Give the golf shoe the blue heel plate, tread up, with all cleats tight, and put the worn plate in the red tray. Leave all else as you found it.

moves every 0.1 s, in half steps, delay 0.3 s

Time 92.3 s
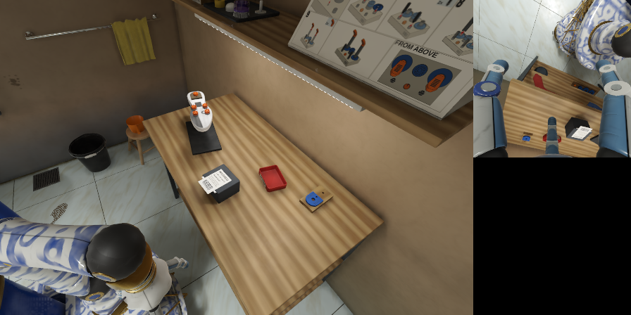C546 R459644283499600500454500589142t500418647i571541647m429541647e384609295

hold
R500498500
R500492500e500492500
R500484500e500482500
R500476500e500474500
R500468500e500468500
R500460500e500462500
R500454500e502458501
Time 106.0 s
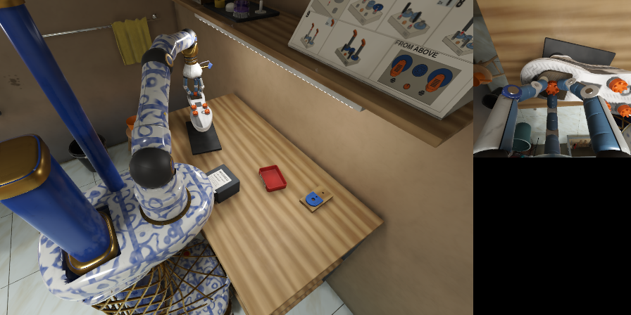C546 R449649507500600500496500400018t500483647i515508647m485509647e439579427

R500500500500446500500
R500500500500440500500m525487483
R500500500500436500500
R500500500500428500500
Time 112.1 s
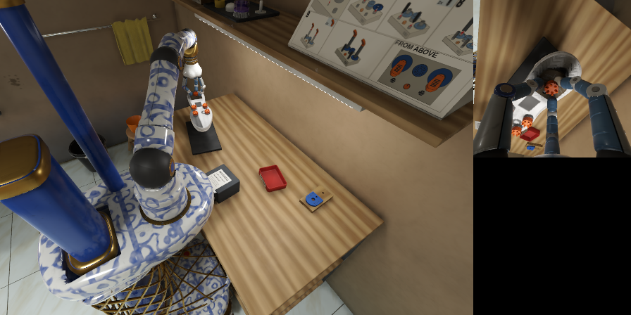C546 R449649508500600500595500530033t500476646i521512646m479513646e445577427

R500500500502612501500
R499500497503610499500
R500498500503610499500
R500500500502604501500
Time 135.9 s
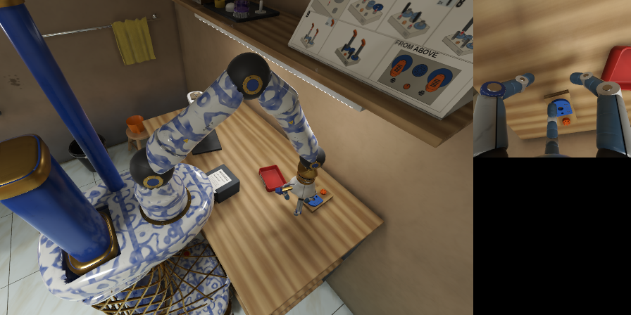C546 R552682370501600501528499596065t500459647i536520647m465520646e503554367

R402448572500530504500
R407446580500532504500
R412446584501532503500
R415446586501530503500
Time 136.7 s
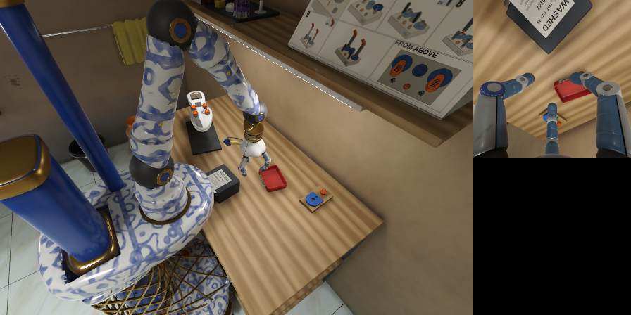C546 R511660400501600500568500573065t500459647i536520647m465520646e465535373

R423448597502530501500
R424452600501530503500
R426454603501532503500
R428458604502532501500e475508534
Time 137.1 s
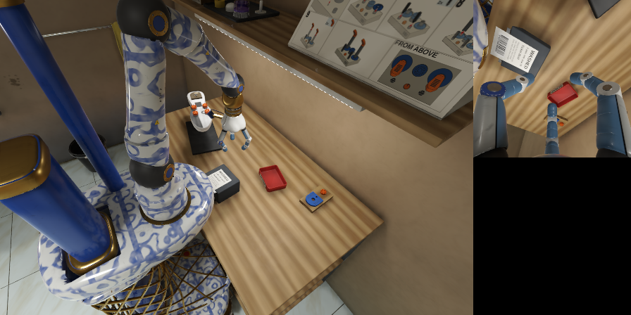C546 R494649419501600500583499556065t500459647i536520647m465520646e455532371

R427462606502530501500
R428468609502530501500
R432472609502530501500
R433478612502530501500
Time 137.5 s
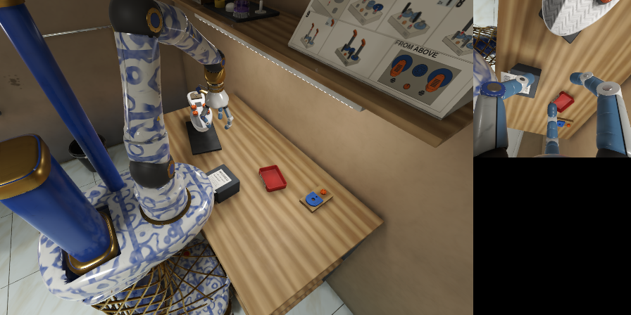C546 R478640441501600500594500535065t500459647i536520647m465520646e450534378

R436484615502530501500
R441494618502530501500
R445502620504530502500
R450512623504530500500
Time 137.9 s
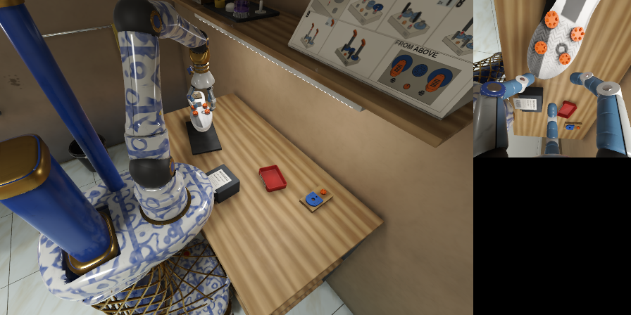C546 R464635465500600499599500513065t500459647i536520647m465520646e446541393

R456520620503530499500
R465528611502528501500
R476530596504524502500
R485526569504516500500
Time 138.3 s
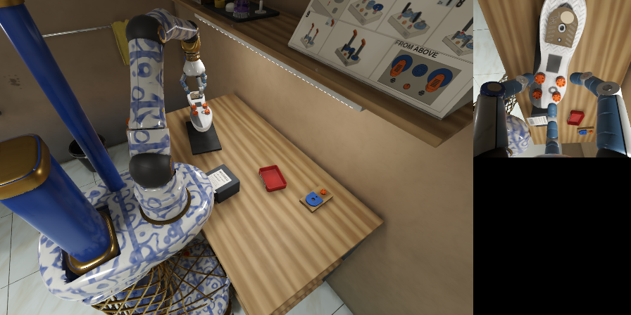C546 R453637491500600499600499490065t500459647i536520647m465520646e442557413

R492518545503510499500
R497510523
R501504507
hold
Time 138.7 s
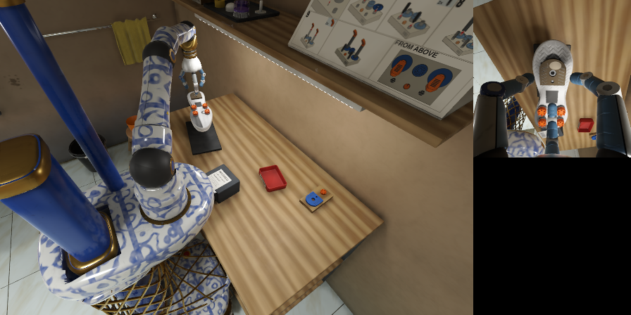C546 R449642507500600499597499477065t500459647i536520647m465520646e442576426

R501498498502500501500
hold
hold
hold
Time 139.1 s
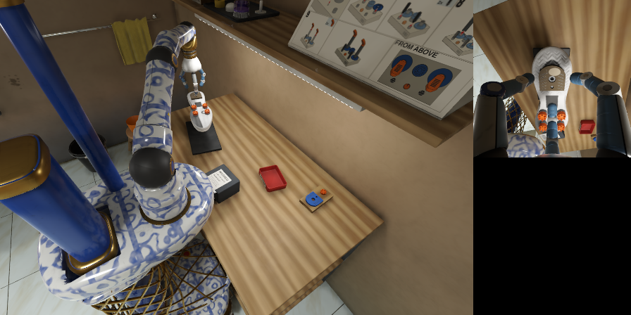C546 R449643507500600500597500476065t500459647i536520647m465520646e443577426

hold
R500512500
R500526500
R500530500
R500526500
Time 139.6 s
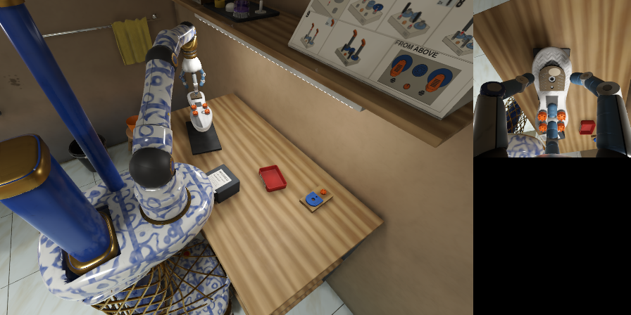C546 R449644508500600500597500476065t500459647i536520647m465520646e443577426

R501522498
R501518498
R500514500
R500512500
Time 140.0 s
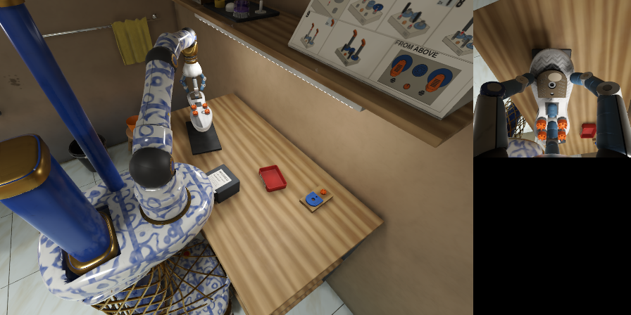C546 R449650507500600500597500476065t500459647i536520647m465520646e442578427

hold
R500502500
hold
hold
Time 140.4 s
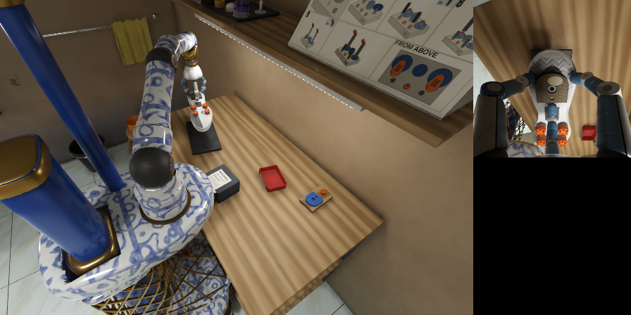C546 R449652507500600500597500476065t500459647i536520647m465520646e442578427

Rt500505500i495498500m504498500
hold
Rt500505500
Rt500505500i495497500m504497500
Rt500505500i495497500
Rt500500499i500499500m504497500
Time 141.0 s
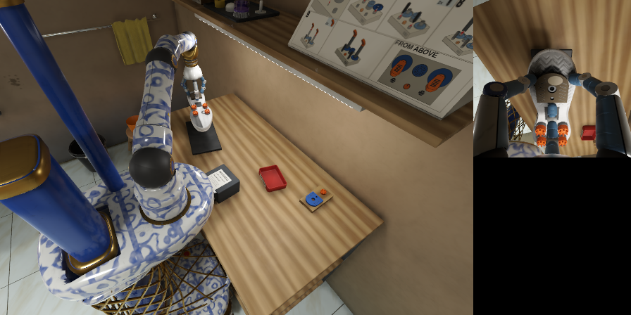C546 R449652507500600500597500476060t500464647i532519647m466520646e442578427

R500502500t500503499i496497498m503498499
Rt500506498i492495497m507496498
Rt500507499
R500498500
R500494500
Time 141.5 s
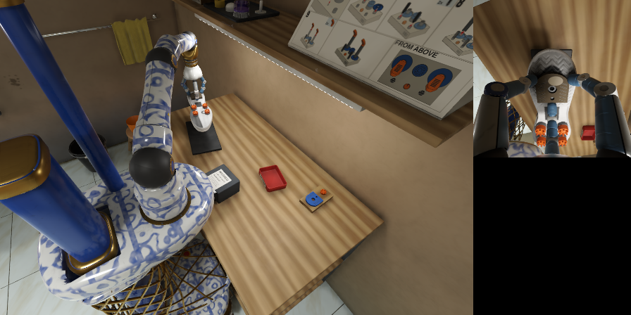C546 R449652507500600500597500476056t500465646i530518646m468519646e442578427

R500490500
R500490500
hold
hold
hold
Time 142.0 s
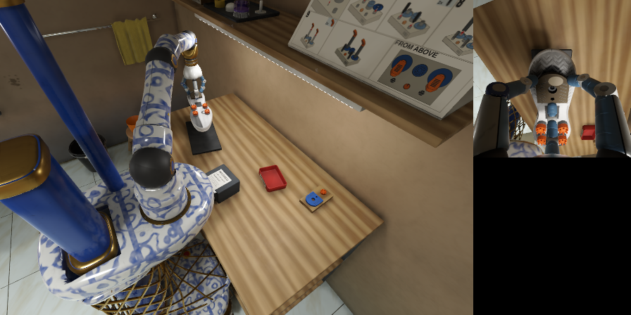C546 R449651508500600500597500476055t500466647i530518646m468519646e442578427

R501480498
R502462492
R509452462500490500500
R516450427500480500500
R524448397498470499500e493386417
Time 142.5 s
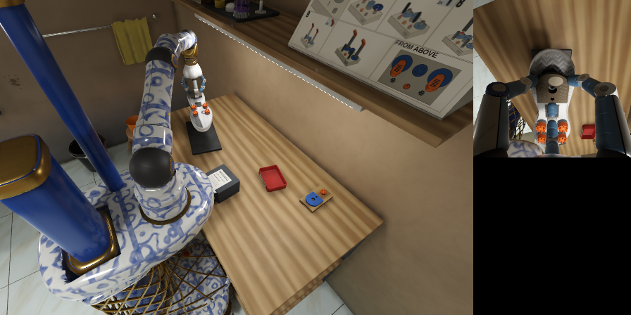C546 R449648507500600500597500476055t500466647i530518646m468519646e442576426

R530452385498464499500e500394407
R543468382497462501500
R558486384497462501500
R574508392496462498500
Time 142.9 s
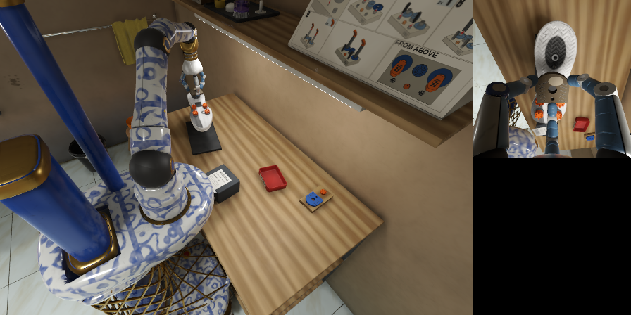C546 R453638491500600501600500493055t500466647i530518646m468519646e441553409

R582526403496460498500
R589540414497460501500
R593550420497462501500
R596556427498462499500
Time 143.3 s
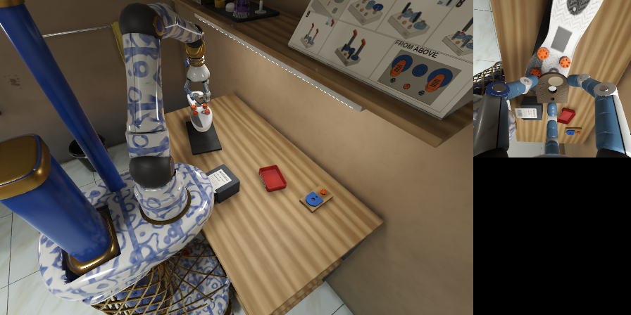C546 R466636467500600501598500522055t500466647i530518646m468519646e448541393

R596560431498462499500
R595562433498462499500
R595562433499460497500
R593562432499460497500
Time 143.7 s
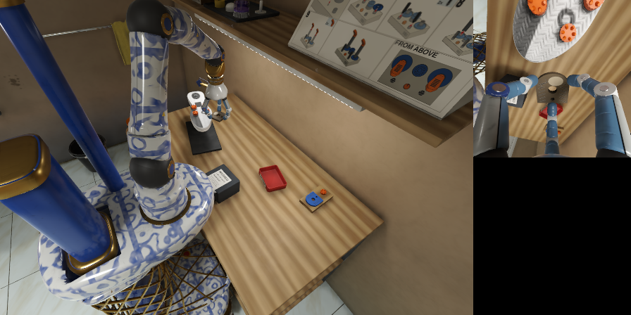C546 R486647450499600500587500549055t500466647i530518646m468519646e457540389

R593562432498462499500t500506498i494495499
R596560431498462499500
R596560431501462498500
R594558430501462498500
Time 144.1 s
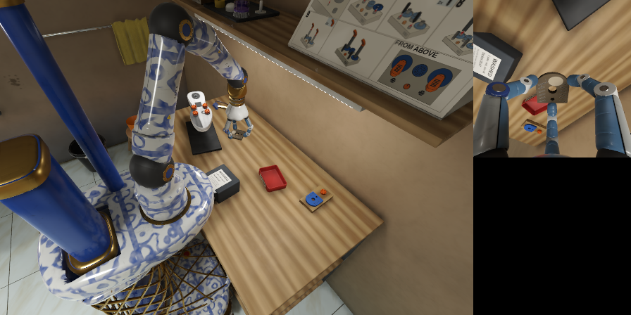C546 R506661436500600500569500572055t500466647i530518646m468519646e470543390

R591558431499462497500
R584552436498464499500
R570546445498470499500
R551532459501478498500
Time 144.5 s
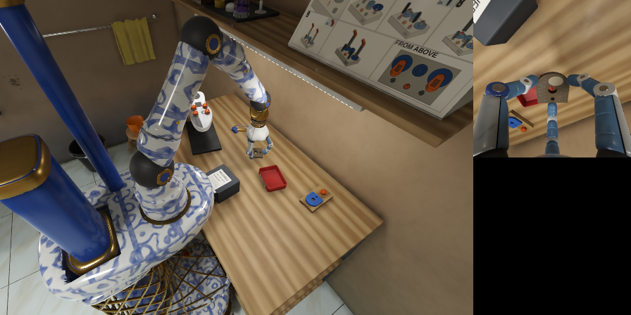C546 R526674421499600500546500589055t500466646i531518647m468519646e487550388

R532520474501486498500
R517508486
hold
hold
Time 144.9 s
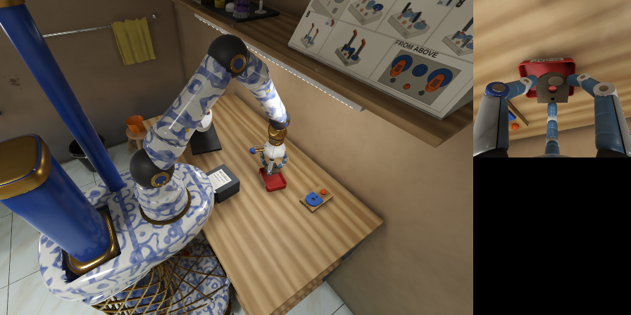C546 R540683410499600500528500596055t500466646i531518647m468519646e498556384

hold
R500500500
hold
hold
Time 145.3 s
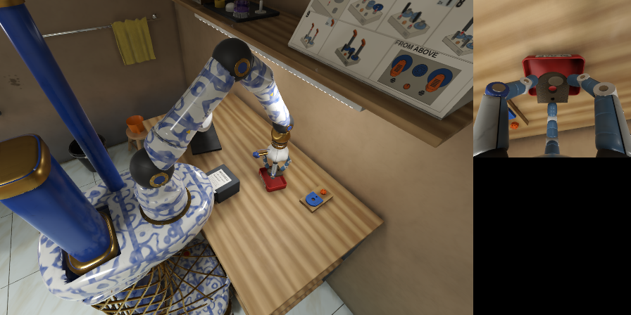C546 R541684409500600500526500596055t500466646i531518647m468519646e498557384

hold
R493514501500496500500
R486530501
R486536501500496500500e507518517
R489534499
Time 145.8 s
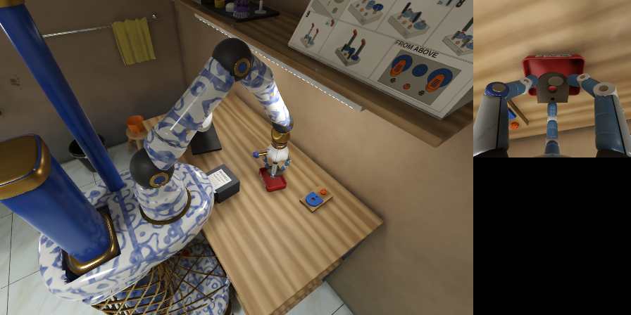C546 R541685409500600500525500597055t500466646i531518647m468519646e498557384

R494530499
R498526499
R500514500
R500504500
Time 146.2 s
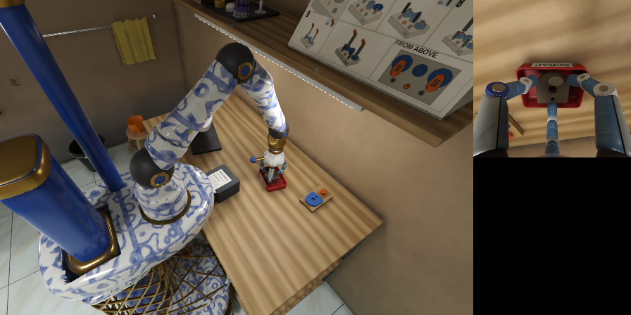C546 R538693409500600500524500597055t500466646i531518647m468519646e500561387

hold
R500500500
Rt500504499i495496498m505497499
Rt500501500i498499500m502499500
Rt500499500i501500500m499500500
Rt500499500i501501500m499501500
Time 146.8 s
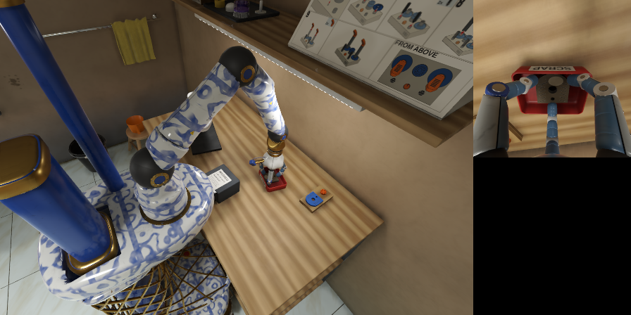C546 R538695409500600500524500597055t500466646i531518647m468519646e501562387

Rt500498500i502501500m498501500
Rt500497500i502501500
Rm499500500
hold
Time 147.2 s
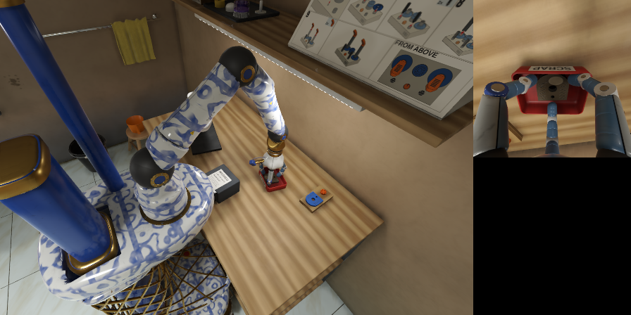C546 R538695409500600500524500597059t500464647i532519647m467520646e501562387

R500498500
R500484500
R501468498m501500500
R511450488500498500500
R526442473500494500500m500500501
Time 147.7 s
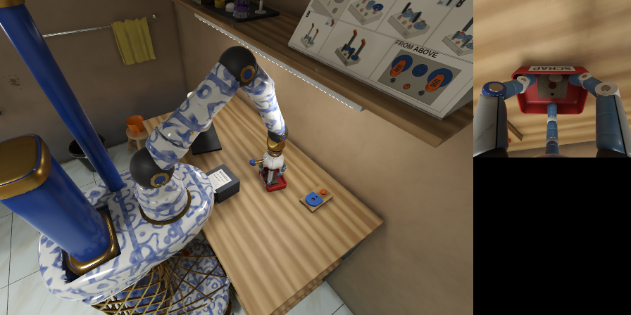C546 R538694409500600500524500597062t500462647i533520647m466520646e501562387

R550450450500488500500
R569468430499482502500
R577492419499480502500
R579510415498478499500
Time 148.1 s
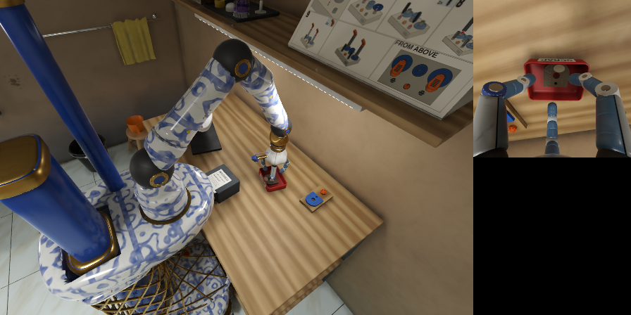C546 R542684405500600500521500598062t500461647i534520647m466520647e499556380

R585518423498478499500
R589520436500480500500
R585516460500482500500
R577510483499486497500
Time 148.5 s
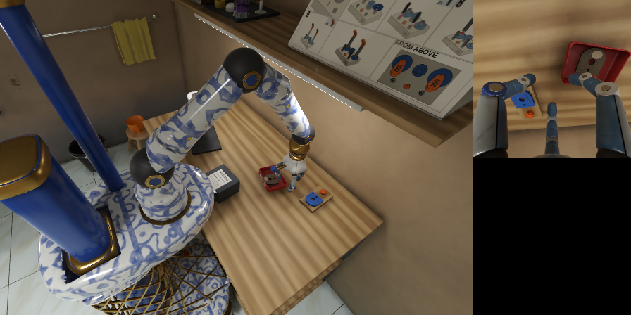C546 R559683388500600500505500600062t500461647i534520647m466520647e509561369

R557506499499490497500
R536504506499494497500
R518502505
R507498504501498498500
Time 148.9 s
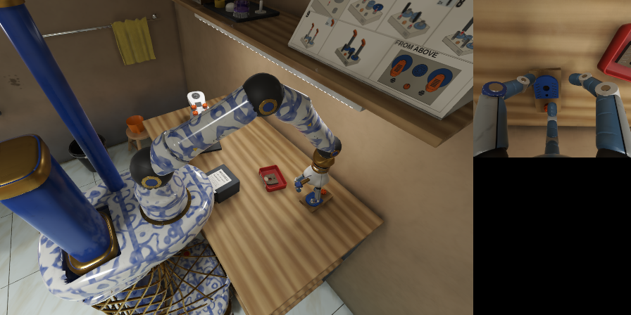C546 R576686381499600500493500600062t500461647i534520647m466520647e517571364

hold
hold
hold
hold
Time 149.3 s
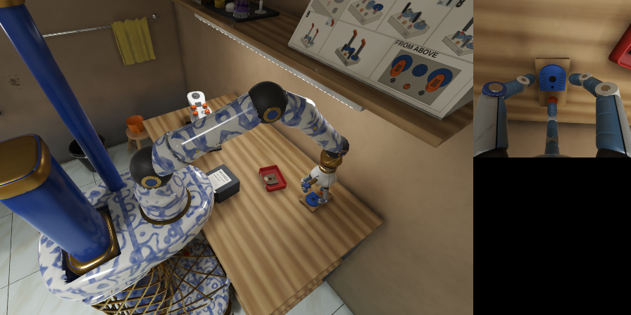C546 R580686382500600500490500600062t500461647i534520647m466520647e518573364

R500514500t500498500i502501500m499501500
R500526500
R500530500
R498526499
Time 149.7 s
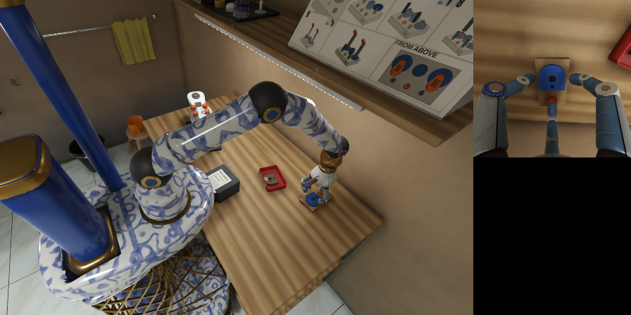C546 R580687382500600500490500600062t500461647i534520647m466520647e518573364

R498522499
R500516500
R500514500
R500512500
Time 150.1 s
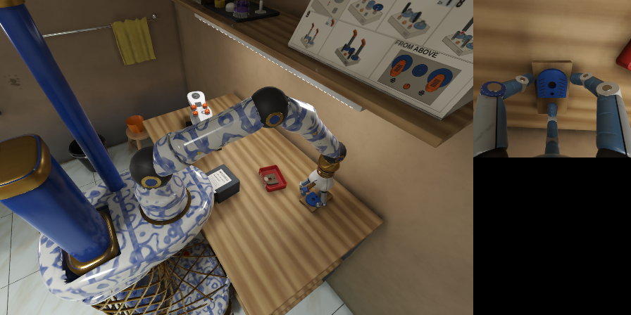C546 R580693382500600500490500600065t500460647i535521647m465520647e520577365

R500508500
Rm500500499
hold
hold
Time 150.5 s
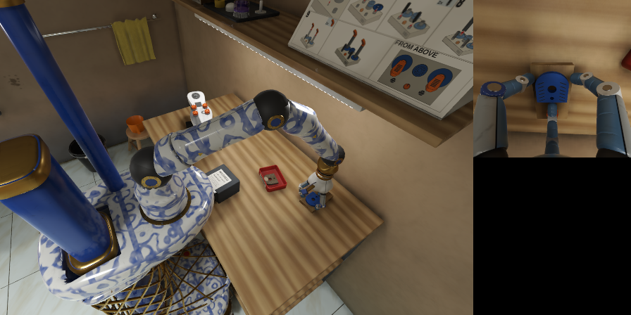C546 R580695382500600500490500600065t500460647i535520647m465520646e521578365

Rt500505500i496497500m504497500
R500502500
R500500500t500505500
Rt500505500i496498500m504498500
Rt500501500i499500500m500500501
Rt500503499i495498499m504497499
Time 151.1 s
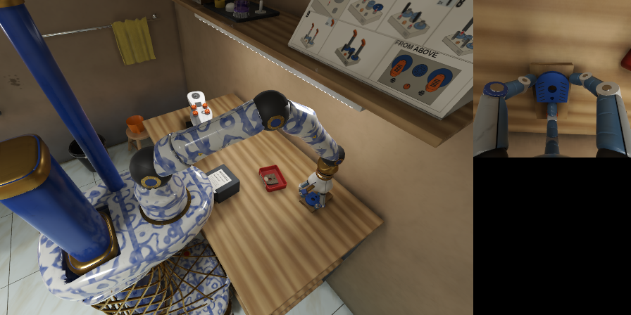C546 R580695382500600500490500600058t500464647i534519647m468518646e521579365

Rt500505498i492495498m508495497
hold
Rt500506499
R500498500m507496499
R500494500
R500490500
R500492500
R500496500
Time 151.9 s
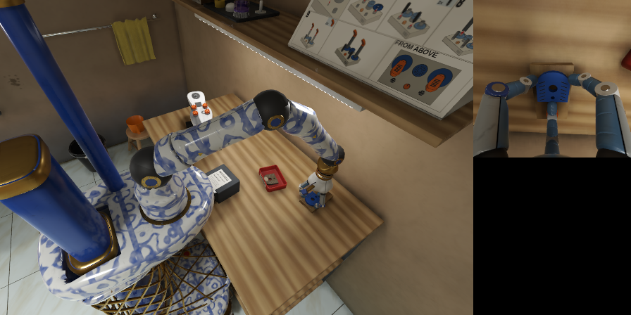C546 R580695382500600500490500600055t500466647i532518646m470518646e521578365

hold
hold
R500482500
R495464502500502500500
R466458513500510500500
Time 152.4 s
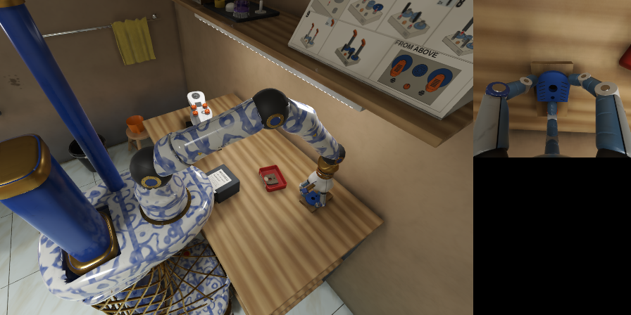C546 R580694382500600500490500600055t500466647i532518646m470518647e520577365

R431464527500518500500
R405470538500526500500
R391474546499534502500e436434543
R385476549501538503500e432440545
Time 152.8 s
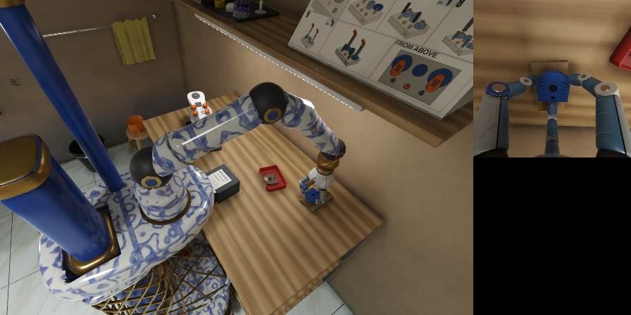C546 R575687384500600500495500600055t500466647i532518646m470518647e515568367

R385476549501538503500
R386472552501538503500
R388468556501538503500
R393462563500538500500
